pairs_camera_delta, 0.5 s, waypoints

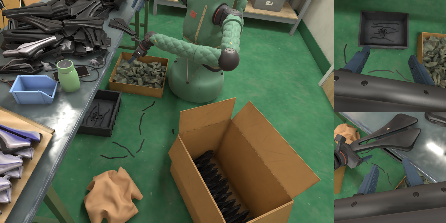R -203 -678 1505, -51 81 28, -68 -58 45, 50. L -236 -353 1537, -67 46 59, 22 -63 74, 80. Camera 1506, 9 -67 -73

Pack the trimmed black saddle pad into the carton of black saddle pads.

R: position x=+1 y=+1 z=+1 rotation rx=+0.1 ry=+0.0 rz=+0.1 | L: position x=+73 y=-92 z=-83 rotation rx=+1.6 ry=+11.6 rz=+11.8
